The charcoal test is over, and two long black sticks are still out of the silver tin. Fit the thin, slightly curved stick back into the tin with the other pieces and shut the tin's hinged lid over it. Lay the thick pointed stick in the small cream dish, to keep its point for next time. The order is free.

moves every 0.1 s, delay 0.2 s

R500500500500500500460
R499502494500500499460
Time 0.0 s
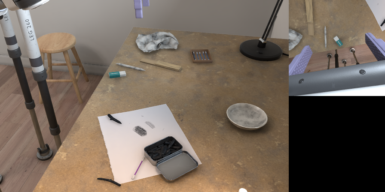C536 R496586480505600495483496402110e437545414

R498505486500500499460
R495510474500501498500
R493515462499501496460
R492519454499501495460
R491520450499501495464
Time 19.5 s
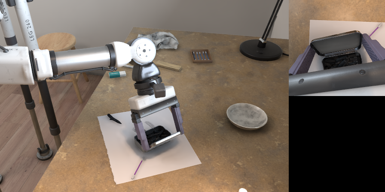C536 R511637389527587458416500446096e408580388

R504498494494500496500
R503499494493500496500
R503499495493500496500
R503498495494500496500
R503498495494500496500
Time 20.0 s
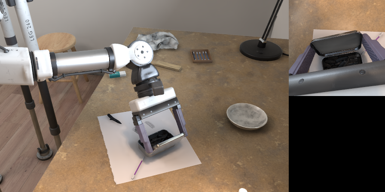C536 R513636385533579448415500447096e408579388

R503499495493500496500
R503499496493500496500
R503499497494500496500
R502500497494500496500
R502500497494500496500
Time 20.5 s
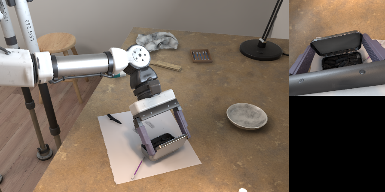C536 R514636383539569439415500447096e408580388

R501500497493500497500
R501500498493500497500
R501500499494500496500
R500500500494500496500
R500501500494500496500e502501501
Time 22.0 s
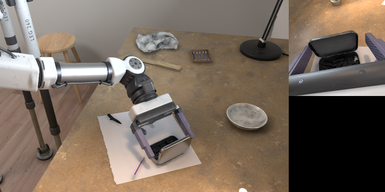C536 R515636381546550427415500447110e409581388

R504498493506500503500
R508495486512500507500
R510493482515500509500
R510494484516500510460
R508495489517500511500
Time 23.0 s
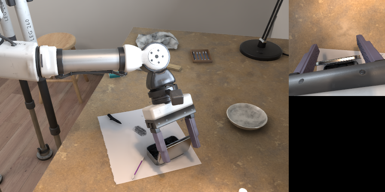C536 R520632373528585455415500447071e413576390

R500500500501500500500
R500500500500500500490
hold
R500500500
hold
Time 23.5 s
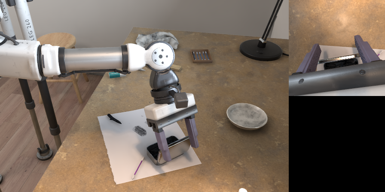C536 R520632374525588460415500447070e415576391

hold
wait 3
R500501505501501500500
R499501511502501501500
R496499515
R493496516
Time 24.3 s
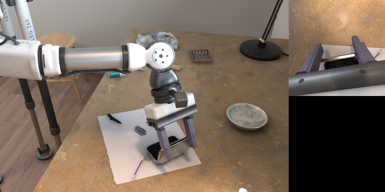C536 R520633375524589461415500447060e415576391

R490497516
R489500518
R489504518
R489507517
R490511516
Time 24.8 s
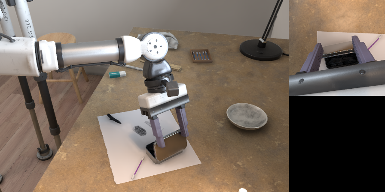C536 R515632384524589461415500447060e413575390

R492514514
R494515511
R495515508
R497513505
R499511502
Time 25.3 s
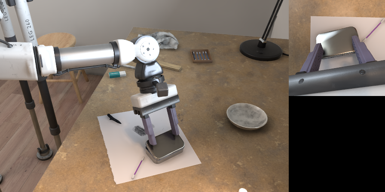C536 R511638392524589461415500447060e410577389

R500509500
R500508500
R500509500500500500500
R500512500
R499512501
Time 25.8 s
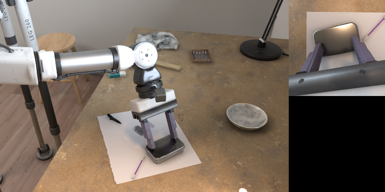C536 R510642392524589461415500447060e410580389

R499512501
hold
hold
R499500501
R498488502
R496473503500497500500
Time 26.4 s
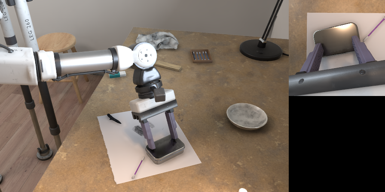C536 R510642392525588460415500447060e410580389

R490465509498494498470e486477495
R480474519497492498500e479480493
R470489527497491498500e474491492
R464498531497492498500
R463501533498493498500
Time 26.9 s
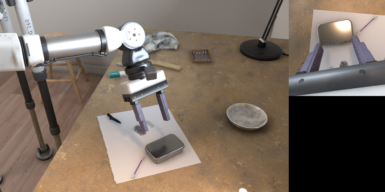C536 R506631397529587461419500441060e404572387

R463503533498493498500
R463504532498493499500
R465506531498493499500
R469509528497493498500
R479515519498495498500
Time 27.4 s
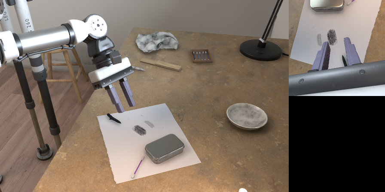C536 R484631415539584461429500429030e391571383

R490517509499496499500
R497511503
R499504501
hold
hold
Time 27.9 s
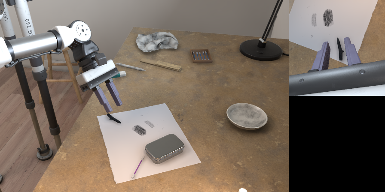C536 R476637422544582462435500424030e386575382

R499510500
R498519501
R499522501e502509500
R500519500
R500513499
R500508500
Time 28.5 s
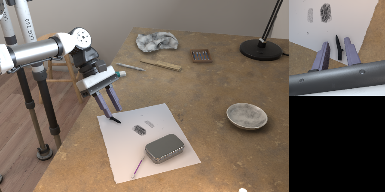C536 R476643423544582463435500424030e386578382

hold
hold
R499500500500500500477
hold
hold
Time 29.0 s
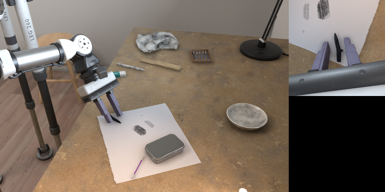C536 R476647423544582462435500424030e387580382

hold
hold
hold
hold
hold
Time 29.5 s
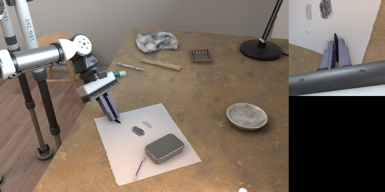C536 R475647423544582462435500424008e386580382

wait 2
R500494500
R501486500
R505473500500496500500
R512464500500492500500
R528468499500490500500
R544479499500490500500
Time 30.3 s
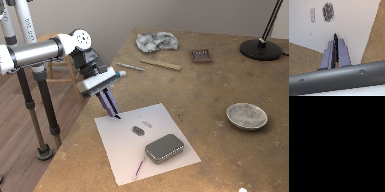C536 R476641423545582463437500423008e386576382

R554491500500492500500
R556498500500493500500e540498509
R556501499500494500500
R556501498500494500500
R556501499500494499500
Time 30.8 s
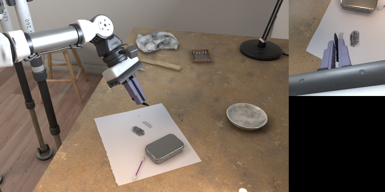C536 R496631423549582470449500414008e398571385

R556501499500494499500
R556502499500494500500
R556502499500494500500
R556501499500495499500
R556501499499495499500
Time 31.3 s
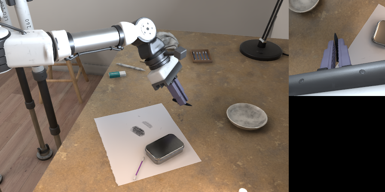C536 R529632422552582477460500409008e419573393

R556501499499494499500
R556502499500494499500
R554504499500493499500
R549508499500493500500
R534515499499494500500
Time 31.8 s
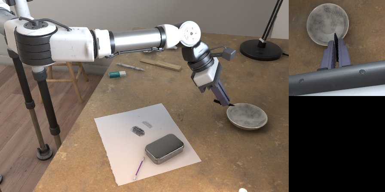C536 R556632422554582482468500405008e440577409

R517519499499495499500
R505514498
R501505499500499500500
R500501500
hold
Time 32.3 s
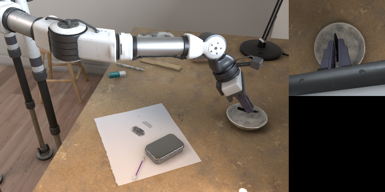C536 R574638422556582488479500402008e451583423

R500502499
R500509500
R500515500
R500516500
R500512500500500500522
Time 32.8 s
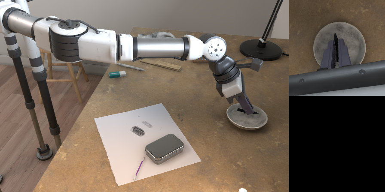C536 R574640422556582488479500402008e451584424

R500507500
R500502500
hold
hold
hold
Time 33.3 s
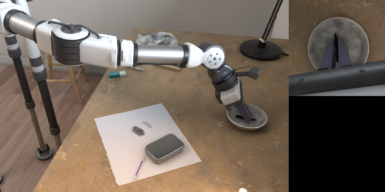C536 R574646422556582488479500402013e452586425

hold
hold
R500494500
R500486500
R498472501
R494462502
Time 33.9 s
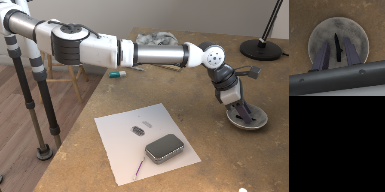C536 R574645422556582488479500402030e452586424

R486457503
R479459506
R479468505
R484479504
R492490502
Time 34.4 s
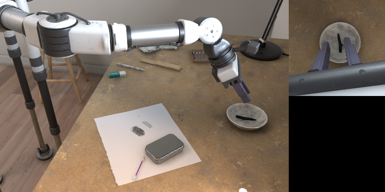C536 R569626423556582488479500402030e446576416

hold
hold
hold
hold
hold
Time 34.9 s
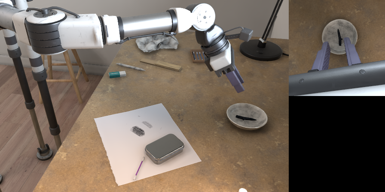C536 R565620424556582488479500402030e443572412

hold
hold
hold
hold
hold
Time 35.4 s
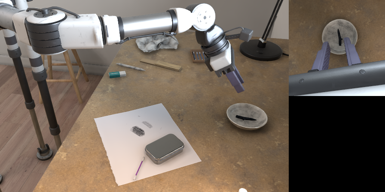C536 R565620424556582488479500402030e443572412

done
